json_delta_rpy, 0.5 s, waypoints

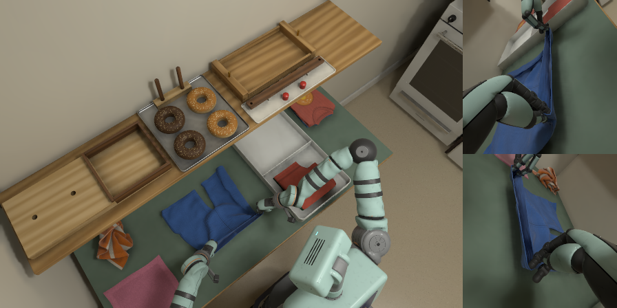R 457 -59 74, 4 3 -100, 68 73 5, 0, tips 11 60 95, 18 42 103, 5 28 99. L 455 200 74, 3 -3 -100, -51 86 -4, 0, tips 7 -38 103, 18 -38 104, 3 -44 107. Base. Camera 187 306 1473, 36 -27 -89, -62 -79 -1

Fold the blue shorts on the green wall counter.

{"right": {"position": {"x": -40.0, "y": -1.1, "z": -31.2}, "rotation": {"roll": -3.3, "pitch": 3.5, "yaw": 6.1}, "thumb": {"thumb_x": 6.1, "thumb_y": 14.2, "thumb_z": -11.4}, "index": {"index_x": -2.5, "index_y": -19.1, "index_z": -10.6}, "middle": {"middle_x": 0.5, "middle_y": -1.6, "middle_z": -0.7}}, "left": {"position": {"x": -39.8, "y": 1.2, "z": -30.7}, "rotation": {"roll": 3.2, "pitch": 2.6, "yaw": -6.0}, "thumb": {"thumb_x": 10.9, "thumb_y": -34.6, "thumb_z": -22.5}, "index": {"index_x": -4.7, "index_y": 23.5, "index_z": -14.7}, "middle": {"middle_x": 1.9, "middle_y": 17.4, "middle_z": -10.6}}, "base": {"forward": 0.2, "left": 0.0, "turn_left": 0.0}}
